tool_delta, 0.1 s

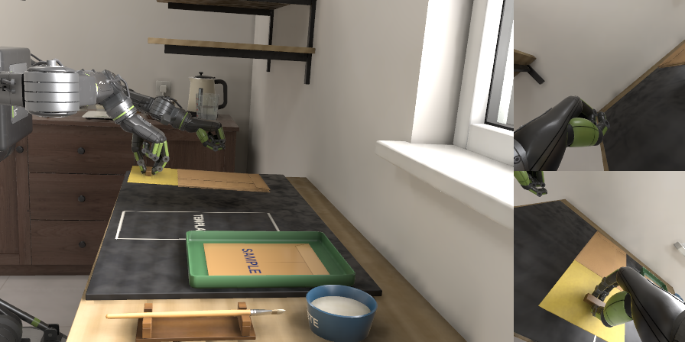R -248 309 1313, 0 100 1, 99 0 12, 8, tips 15 35 124, 23 58 126, 7 59 125, -10 43 56, -22 41 51. L -92 326 1655, 49 87 -1, -87 49 1, 0, tips 34 -64 103, 21 -42 63, 5 -40 64, -10 -38 59, -22 -37 55. Base. Camera 413, 1 22 97, 100 -6 0

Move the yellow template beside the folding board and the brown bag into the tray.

R447511499500500500492t503522491i498487496m499490495r500499500l501499501 L500500500500500500500t500499500i500500500m500500500r500500500l501501500 B500500500
